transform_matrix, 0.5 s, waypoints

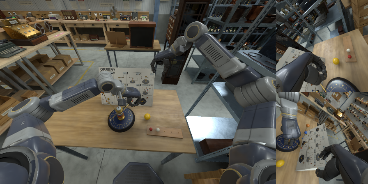R 582 -99 1173, 0 0 -100, 45 89 0, 38, tips 15 20 124, 24 73 125, 6 73 125, -10 40 66, -21 39 60. L 441 40 1033, 0 0 -100, -49 87 -1, 10, tips 16 -33 124, 23 -59 125, 6 -58 125, -10 -42 59, -22 -41 54. Base. Camera 115 4 1483, 69 3 -73, 4 -100 0
right matrix: -0.891 0.454 0.002 0.582 0.454 0.891 -0.002 -0.099 -0.003 -0.001 -1.000 1.173; gripper: 0.038; thumb: 0.015 0.020 0.124; index: 0.024 0.073 0.125; middle: 0.006 0.073 0.125; ring: -0.010 0.040 0.066; little: -0.021 0.039 0.060
left matrix: -0.871 -0.491 0.004 0.441 -0.491 0.871 -0.004 0.040 -0.001 -0.006 -1.000 1.033; gripper: 0.010; thumb: 0.016 -0.033 0.124; index: 0.023 -0.059 0.125; middle: 0.006 -0.058 0.125; ring: -0.010 -0.042 0.059; little: -0.022 -0.041 0.054
base: 0.000 0.000 0.000

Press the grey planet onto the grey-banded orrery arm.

right matrix: -0.891 0.454 0.002 0.582 0.454 0.891 -0.003 -0.099 -0.003 -0.001 -1.000 1.172; thumb: 0.015 0.019 0.124
left matrix: -0.871 -0.491 0.000 0.471 -0.491 0.871 0.000 0.107 0.000 0.000 -1.000 1.057; gripper: 0.000; thumb: 0.016 -0.039 0.123; index: 0.023 -0.056 0.124; middle: 0.006 -0.054 0.123; ring: -0.010 -0.041 0.060; little: -0.021 -0.041 0.053
